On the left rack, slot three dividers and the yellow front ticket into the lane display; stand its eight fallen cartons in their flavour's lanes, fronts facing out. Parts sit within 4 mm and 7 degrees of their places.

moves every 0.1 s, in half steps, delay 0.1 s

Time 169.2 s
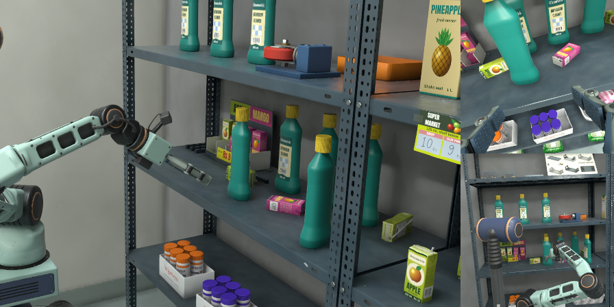C515 R483606613569557544554500416115e374592523

R536506500498490502500
R560510499496484504500
R580510500496478504500
R596512501496474504500
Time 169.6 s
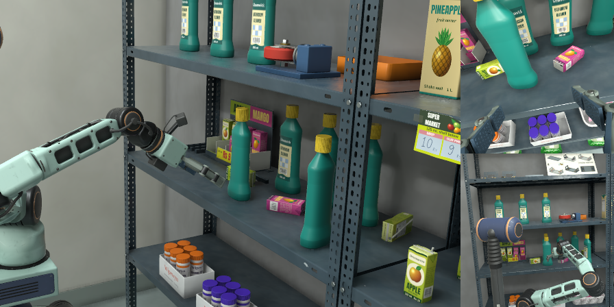C515 R495608613562560551564499423115e389596523

R602514501494472504500e621536526
R606514501494472504500e622534538
R610516501494474504500e620526552
R608514503494474504500e613518566
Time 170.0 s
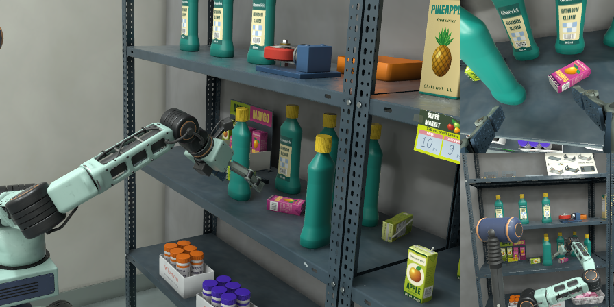C515 R518610613547564561579499439115e415603531

R606514503494474504500e612512582
R592514502496476504500
R578510504496482502500
R556506503498488500500
